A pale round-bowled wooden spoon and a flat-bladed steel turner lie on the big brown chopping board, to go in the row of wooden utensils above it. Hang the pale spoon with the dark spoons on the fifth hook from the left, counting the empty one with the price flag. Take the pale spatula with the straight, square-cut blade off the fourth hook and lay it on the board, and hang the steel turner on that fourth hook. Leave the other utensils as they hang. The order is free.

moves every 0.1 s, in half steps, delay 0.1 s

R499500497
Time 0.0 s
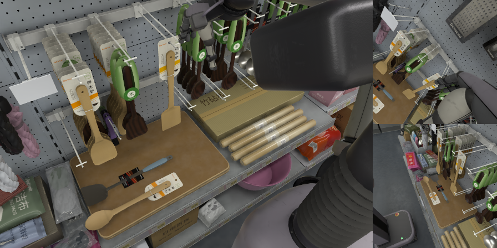C549 R508573364500600500447500585081t513490603i518589604m503590605r489590602e591554357

R495504496
R491510495
R486522493
R480534491
R474552489
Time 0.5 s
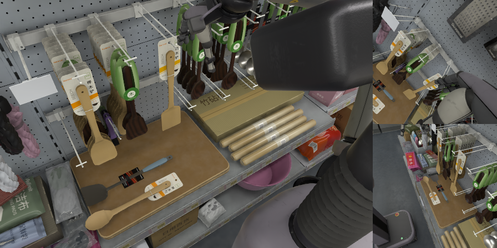C549 R507574363500600500447500585081t513490603i518589604m503590605r489590602e590554357

R466570488
R460590486
R454606486
R451618487
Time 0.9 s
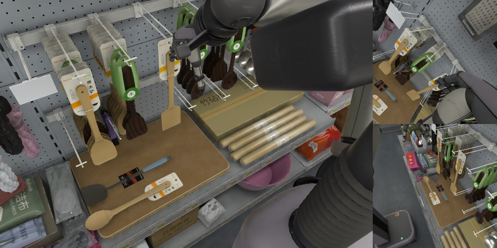C549 R502584362500600500447500585081t513490603i518589604m503590605r489590602e587555359

R449626489
R447632488
R447634488
R447634488
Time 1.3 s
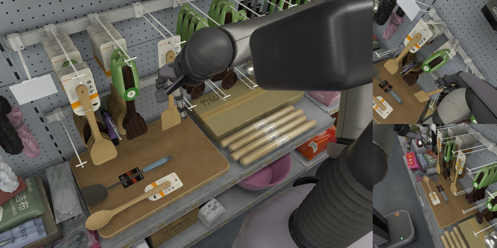C549 R494605360500600500447500585081t513490603i518589604m503590605r489590602e579557362

R447634488
R448632486
R448630484e408546515
R450620485
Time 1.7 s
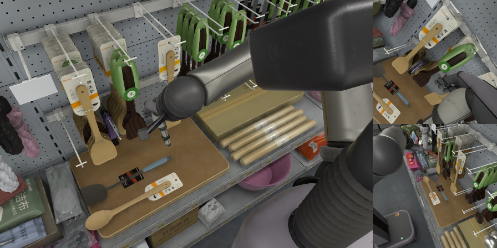C549 R485627358500600500447500585081t513490603i518589604m503590605r489590602e566561365

R456608487
R462592489
R469576491
R475558492
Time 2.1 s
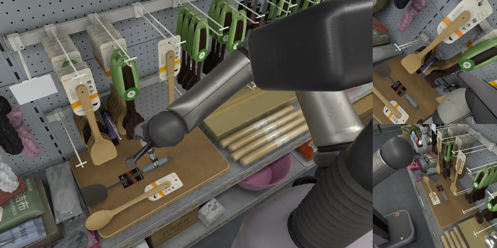C549 R478645356500600500447500585081t513490603i518589604m503590605r489590602e552569366

R483540494
R491524495
hold
R498504499
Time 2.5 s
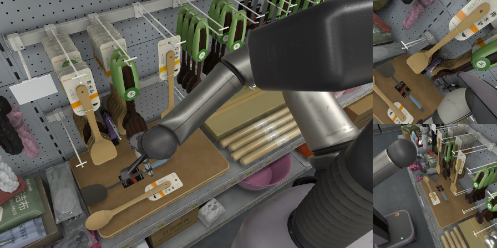C549 R475653356500600500447500585081t513490603i518589604m503590605r489590602e547573366

hold
hold
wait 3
R501498496
hold
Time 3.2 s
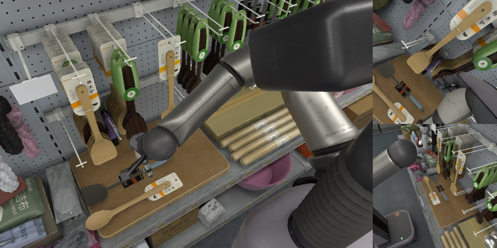C549 R474654356500600500447500585081t513490603i518589604m503590605r489590602e546573366

hold
R499498497
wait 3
R501500498
R501510498e499514502
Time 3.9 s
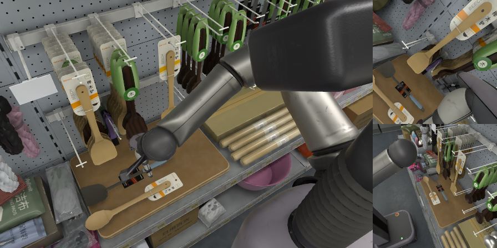C549 R474654355500600500447500585081t513490603i518589604m503590605r489590602e546573366

R501528498e499530502
R500546500e497548501
R500560500e496556501
R500560500e496558501
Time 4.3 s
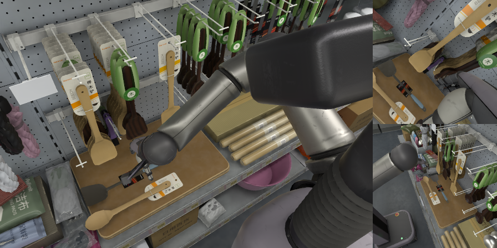C549 R474659355500600500447500585081t513490603i518589604m503590605r489590602e546577366

R499556497e498554499
R499544497e503550499
R499528497e504536499
hold
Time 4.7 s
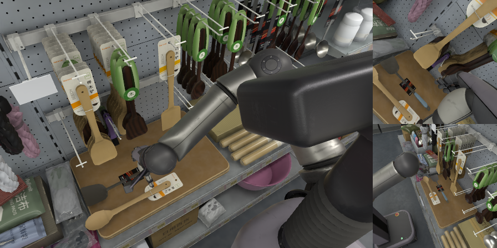C549 R474668355500600500447500585081t513490603i518589604m503590605r489590602e546586366

hold
R501500498
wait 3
Rr500495501
Ri501500500m501500500r500472498
Ri502500500m502500500r501448478
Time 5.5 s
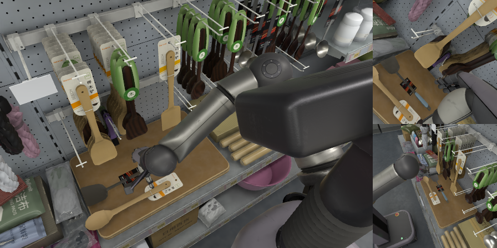C549 R474669355500600500447500585081t513490603i518589604m503590605r489589602e546588366

Rr502453460
Rr501474458
Rr501493476
hold
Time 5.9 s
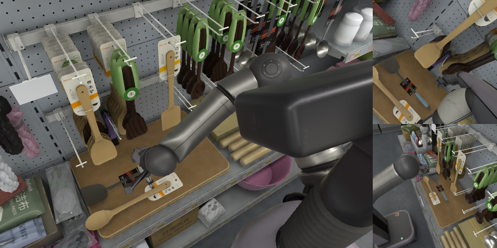C549 R474669355500600500447500585081t513490603i520589604m505590605r491535567e546588366

Rr500500495
R500504500t500507501i500490501m500492500
R497514501t500512501i500485501m500488500
R496534505t500512501i500487500m500488500
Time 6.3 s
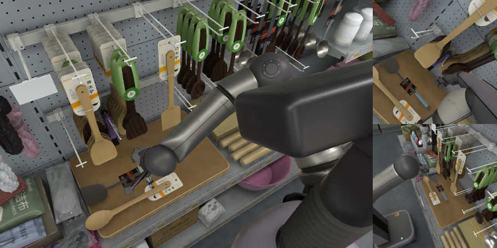C549 R474669355500600500447500585081t513491604i520587605m505588605r491534556e546589366

R492558510t500512500i500489500m500488500
R488584515t500512500i500488500m500488500
R485608520t500513500i500489500m500488500
R482622521t500511500i500495500m500490500
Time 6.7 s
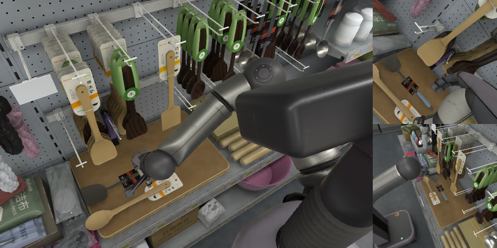C549 R473677357500600500447500585052t513506605i520569605m505572605r491534555e543593367

R481630523t500504500i500496500m500495500
R481630525t500503500m500497500e464600500
R482628528t500505499i500496499m500496499
R481622530t500501500i500499500m500499500
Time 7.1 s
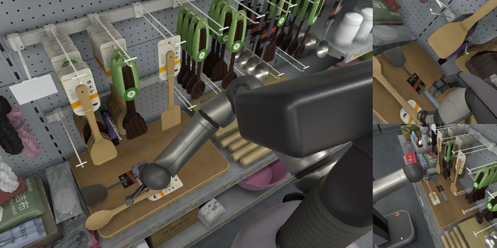C549 R470697361500600500447500585035t513515605i520562605m505563605r491534555e536607367

R481616531
R481608531t500499500
R481594530i500501500
R483576524
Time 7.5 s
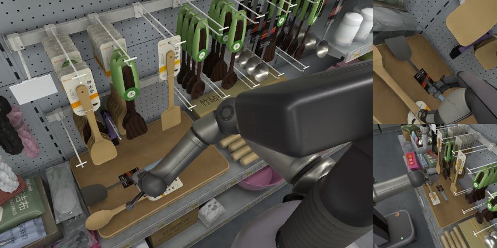C549 R467717366500600500447501585032t513517604i520561605m505562605r491534555e532622365

R489556519
R492536512
hold
hold
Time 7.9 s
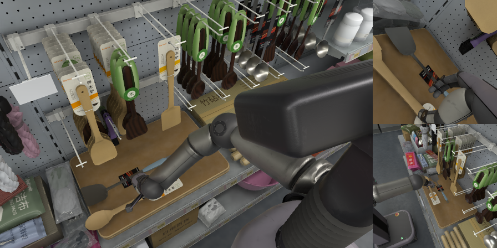C549 R465728370500600500447500585032t513517604i520562605m505562605r491534555e530631362

hold
hold
R501504498
R499510497
R498520499500502500500
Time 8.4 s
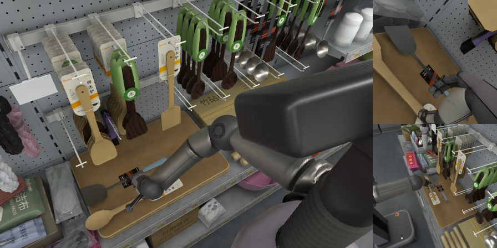C549 R464729370500600500447500585032t513517604i520562605m505562605r491534555e530632362

R498528499
R498536499
R497538501
R498538499
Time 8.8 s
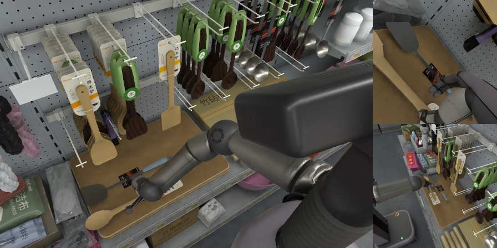C549 R464733370500600500448500585032t513517604i520562605m505562605r491534555e529636360

R498532499
R499526497
R501520498
R500512500
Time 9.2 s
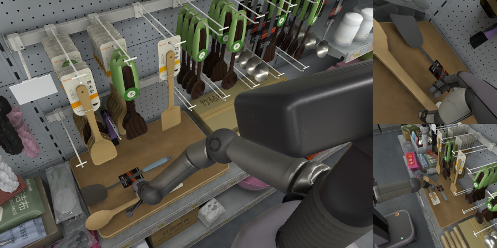C549 R464739370500600500448500585032t513517604i520562605m505562605r491534555e528641358

R500508500
hold
hold
hold
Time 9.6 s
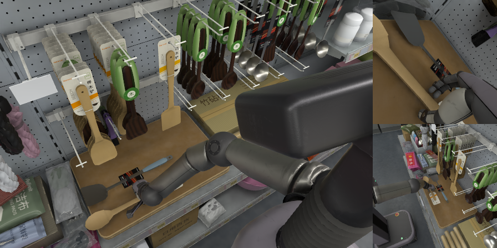C549 R464741370500600500448500585032t513517604i520561605m505561605r491534555e528642357

Rt500504500i500496500m500496500
Rt500510500i500491500
Rt500507500i500495500m500495500
Ri500495500m500495500
Rt500505500i500497500m500495500
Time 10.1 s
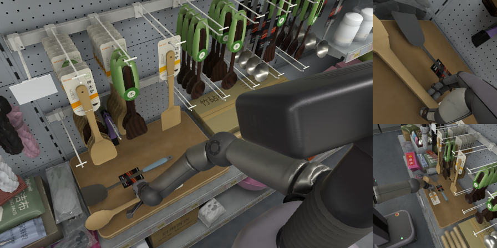C549 R464740370500600500448500585022t512521605i520555605m505557605r491534555e528642357

hold
Rt501507498i500497499m500497499
Rt502521493i499491497m500492496r500500498
Rt503527489i498488495m500489494
Rt503528489i498488496m499488495r500500498
Rt503529487i498486495m499487494r500500498
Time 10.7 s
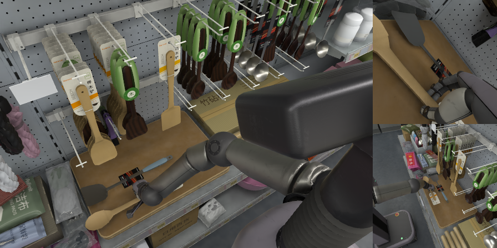C549 R464741370500600500448500585017t513524604i520553605m506553605r491534554e528642357

Rt504530487r500500498
Rt503528488r500500498
Rt503526489i498487496r500500498
Rt502524490i498488496m499489495r500500498
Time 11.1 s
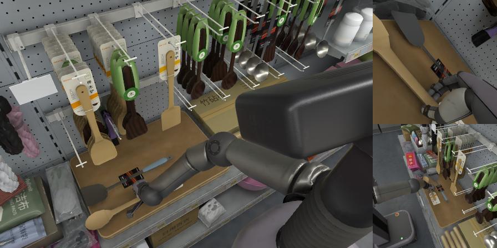C549 R464741370500600500448500585016t513524604i520553605m505553605r491534551e528642357

Rt502522492i498490497m499490496r500500498
R502498501503500497500t502520493i499491497m499491497r500501498
R504490501506500494500r500501498
R506478502513500492500t502519493m500491496r500501498
R506464500522500491500t502516494i499492497m500492496
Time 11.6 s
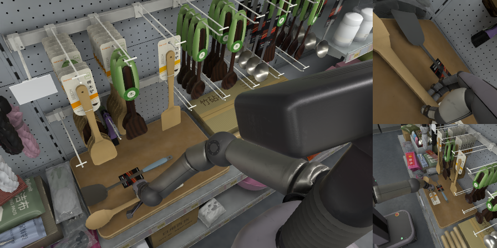C549 R464740371502600502448499585017t512524604i520553605m505554605r491535548e528642357

R509456499530498491500t502516495r500501499
R511452499537496492500t502519494i498491497m500491496e485472495
R513450500542494494500t503525491i498488496m500489495e484476492
R512450502546492495500t503527488i498487495m500488494e486482491
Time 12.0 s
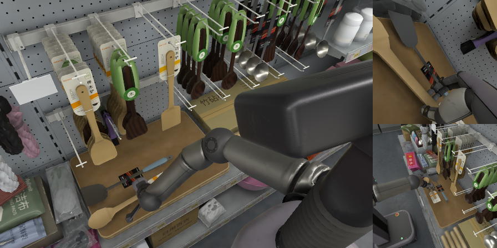C549 R466733371506598518446488583017t513524604i520553605m505553605r491536547e525638356

R513450500547492497500t503528488i498485495m499486494e490490492
R511452499547490497500e494498494
R513452500547488497500t503527489e502506501
R513454500547486497500t502526490i499486495m500487495e504508501
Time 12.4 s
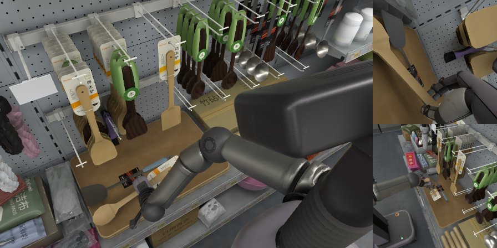C549 R468725373507590544442468575016t513524604i519553605m505553605r491536547e524635355

R515454501546486495500t502524491i499487495m500488495e507510505
R513454500546484495500t502522492i499488496m500489496e502506501
R512456502544482494500t502520493i498490497m499490496e502502501
R512456502544480494500t502519494i498491497m499491496e503502503
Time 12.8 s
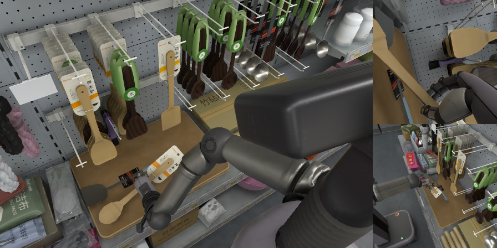C549 R470717374504575566435452559017t512524604i520553605m506553605r491536547e524636356

R514458503544480494500t502517494i498492497e503500503
R516462503544478496500t502516495m499492497
R516462503542476494500
R513464505542476494500t502520493i499490497m500490496e504494506
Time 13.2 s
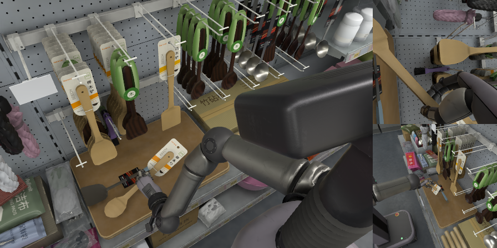C549 R472710375497556582428442537017t512524604i519553605m505553605r491536547e525636356

R514466503541474493500t502523492i499489496m500489495e507496509
R515468505539474492500t502524491i499488496e511496512
R515470505539472492500e514496515
R513470505539472492500e514496515
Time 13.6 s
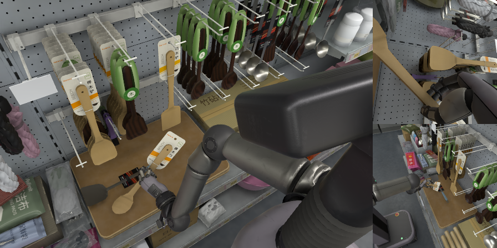C549 R474704376486537592421439512016t512524604i520552605m506553605r491536547e525635357

R511472504537470490500i498489496e515492518
R508472501536468489500t503523492e510490514
R506474500534468488500e510486514
R504474499534468486500t503521493i498490497m499490496e513480517
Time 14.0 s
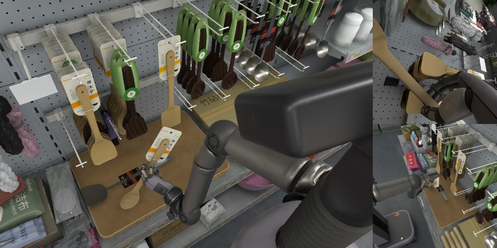C549 R475699377471519594418444486017t512524604i520552605m506553605r491536547e528634360

R504474501533468484500i498491497e506472513
R506472502532472481500t503520493e509464516
R509468505529476478500t503519494m499491496e512452519
R518458510526486475500e514442520
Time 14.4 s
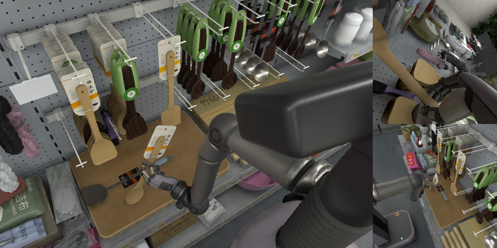C549 R475694377456505590418456462017t512524604i520553605m505553605r491536547e529630362

R528448516520496473500e516428520
R538438524515508475500t502520493
R550428532512518477500
R559422537510524478500t502522492i499490496m500490496
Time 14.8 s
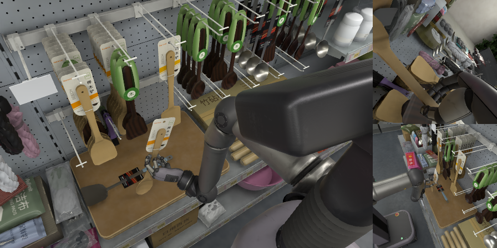C549 R480686380455502589414473457017t513523604i520553605m505553605r491536547e532619365

R564416541510530478500t502523492i498489496
R566416542508532477500
R565416544508532477500m500489495
R562420541507530479500
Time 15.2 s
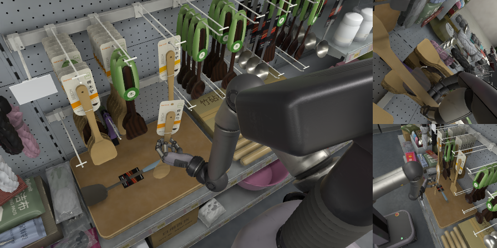C549 R490673387470502595405487470017t513524604i519553605m505553605r491536547e537602367

R557426537507528481500
R547440529505522485500
R533456520504516489500
R521472514505512493500
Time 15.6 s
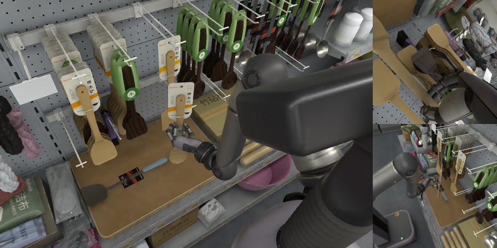C549 R500661393484501599401498484017t513524604i519553605m506553605r491536547e543588365

hold
hold
R500496500
hold
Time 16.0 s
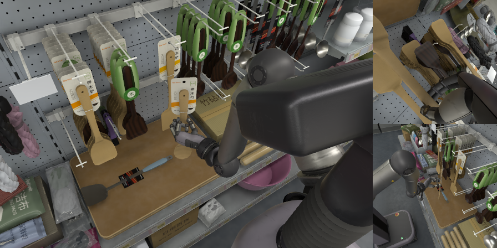C549 R502659395488500599401500488017t513524604i519553605m506553605r491536547e545584363

hold
R507494505500496500500
R517490512500492500500e525488502
R535484527500486500500
R551478541500480500500
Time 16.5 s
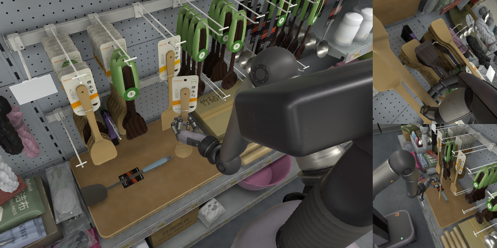C549 R503658396486500599401500486017t513524604i519553605m506553605r491536547e546583363

R569468558500472500500
R582462569500468500500
R593458574500464500500
R595458575500464500500
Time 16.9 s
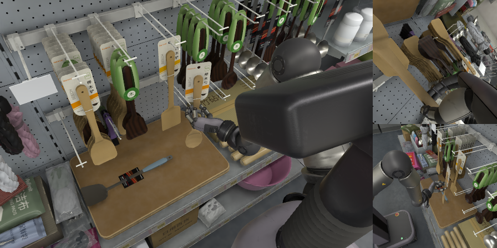C549 R514653406471499596404500471017t513524604i519553605m506553605r491536547e555578363

R592458572501466498500
R582458564499470497500t502522492i499490497m498490496
R565460552499476497500
R546462537498482499500
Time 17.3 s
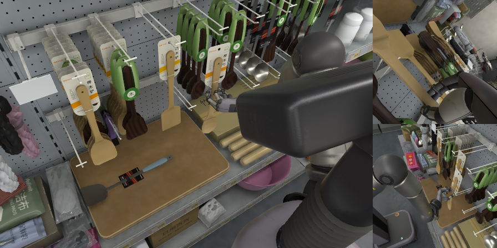C549 R528646417453500588412500453017t513524604i519553605m505553605r491536547e565575363

R526470524500488500500
R513476513
hold
R500492500
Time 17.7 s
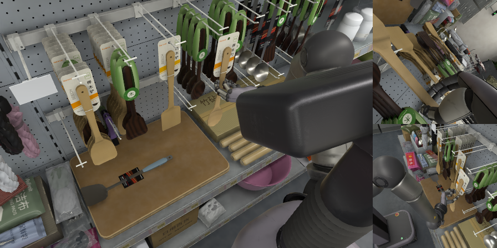C549 R533642421447500585415500447017t513524604i519553605m504553605r491536547e568573363

hold
hold
Rt501521493
hold
hold
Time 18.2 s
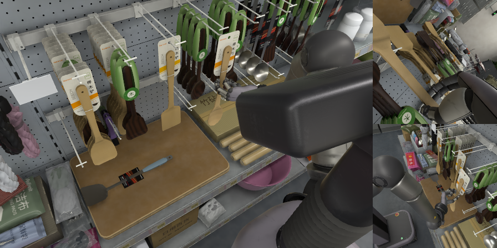C549 R533641422447500585415500447017t513524604i519553605m504553605r491536547e569573363

hold
R497498497t502520493
Ri499490497
hold
Rm500491496
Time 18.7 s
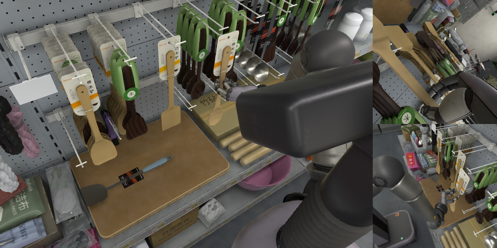C549 R532641421447500585415500447017t512524604i519553605m504553605r491536547e569573363

hold
hold
R495498502t501519494
R489500509
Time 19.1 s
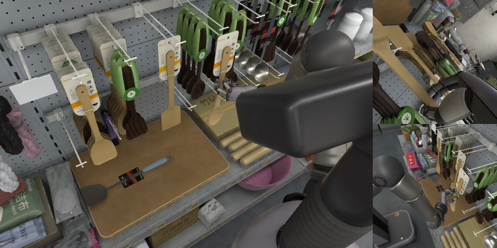C549 R532641421447500585415500447017t512524604i520553605m505553605r491536547e568573363

R484502516
R480502521
R480502521i499491497m500491497
R483502518
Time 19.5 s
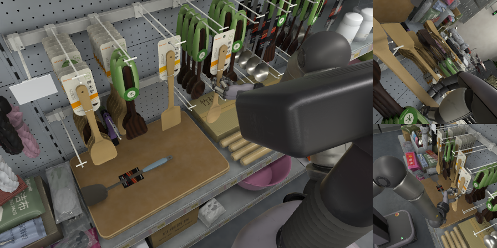C549 R530642424447500585415500447017t512523604i520553605m505553605r491536547e568574364

R487502513
R492504512t502518494
R492504510
R494504506
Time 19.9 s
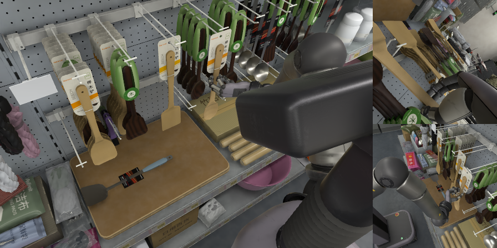C549 R528642427447500585415500447017t512524604i520553605m505553605r491536547e567576365

R495502502
hold
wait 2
R503496492
R507494486
